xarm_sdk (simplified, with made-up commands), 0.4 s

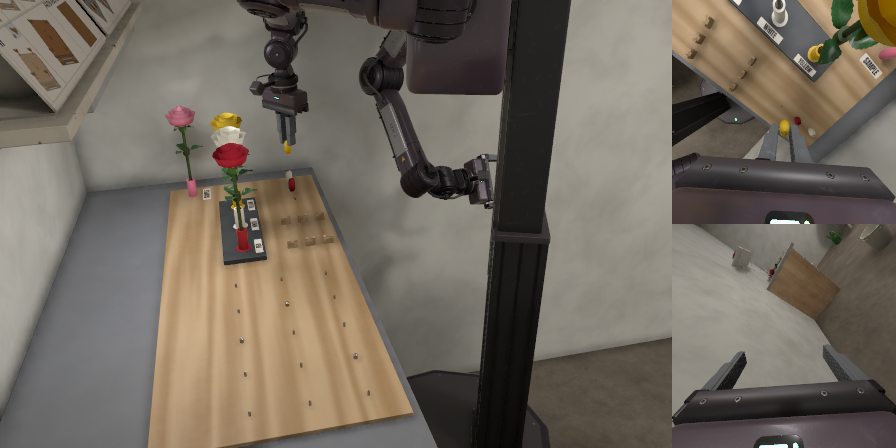R -102 -291 883, -82 -55 -18, -21 57 -79, 110. L 436 -94 1051, 1 0 -100, 86 -51 0, 15. Base. Camera 13 1258 1552, 20 -86 -46, -98 -21 -4
right.set_servo_cartesian([-101.8, -291.4, 883.3, -102.5, -36.0, 131.1])
right.set_gripper_position(850)
left.set_servo_cartesian([436.0, -94.4, 1051.2, 179.7, -0.2, 59.2])
left.set_gripper_position(120)
base.move(0.0, 0.0, 0.0)

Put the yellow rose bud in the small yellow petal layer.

right.set_servo_cartesian([-101.8, -291.3, 883.4, -102.5, -35.9, 131.1])
left.set_servo_cartesian([466.8, -74.5, 1144.4, 180.1, -0.2, 59.2])
left.set_gripper_position(108)
base.move(-0.1, -0.1, 0.0)
